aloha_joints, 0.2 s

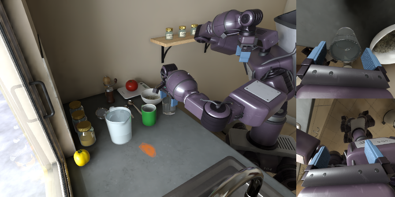R joints 131 15 -46 109 -64 108 -49, 317 140 333, 0 0 -100, 0 -100 0, 94. L joints 82 65 -47 104 86 -101 100, 660 235 95, -1 0 -100, 71 -71 -1, 94. Torso joints 154. Camera 535 1087 619, 24 -82 -51, -97 -26 -4
[1.431, 1.142, -0.819, 1.823, 1.502, -1.770, 1.753, 1.00, 2.286, 0.264, -0.799, 1.901, -1.113, 1.891, -0.851, 1.00, 0.154]

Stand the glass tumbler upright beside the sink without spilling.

[1.405, 1.141, -0.841, 1.829, 1.476, -1.731, 1.751, 1.00, 2.286, 0.265, -0.799, 1.903, -1.113, 1.891, -0.851, 1.00, 0.154]
